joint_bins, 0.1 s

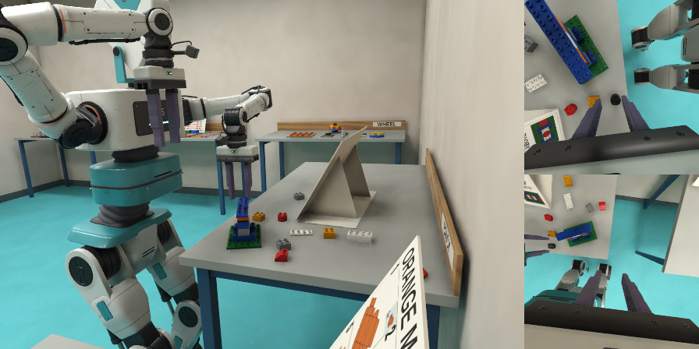R joints 146 47 -110 118 -47 94 -115, 319 -190 313, 0 0 -100, 0 -100 0, 48. L joints 99 39 -102 126 -88 81 -2, 340 125 83, 1 -1 -100, -100 -3 -1, 48. Torso joints 329. Base. Camera 864 -882 411, -39 89 -22, 92 39 -5

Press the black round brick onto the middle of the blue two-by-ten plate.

128 128 128 128 128 128 128 95 124 131 125 130 121 125 128 95 128 128 128 128
